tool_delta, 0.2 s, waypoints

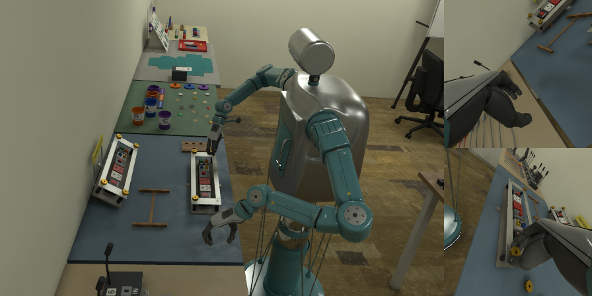R 46 950 1653, 0 100 2, -43 2 -90, 18, tips 14 29 125, 24 60 125, 6 62 125. L 76 900 990, 0 100 0, 100 0 7, 46, tips 15 -16 124, 21 -77 126, 4 -78 125. Base. Camera 1023, 4 49 87, 100 -9 0

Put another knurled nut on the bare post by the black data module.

R499500501499500534485t501510498i499495498m500495498 L500500500500500500501t500500500i500500500m500500500 B500500500
